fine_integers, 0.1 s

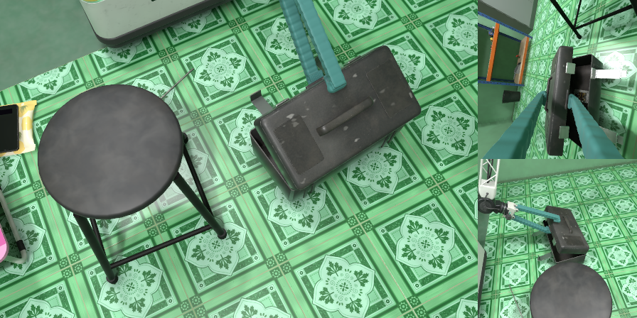R 828 211 252, 79 3 -62, -61 -6 -79, 78. Camera 1339 -231 1315, -36 14 -92, 44 90 -4
82780,21126,25245,-17425,16124,-8208,7796

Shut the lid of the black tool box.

81439,20814,23118,-16701,15293,-8709,7779
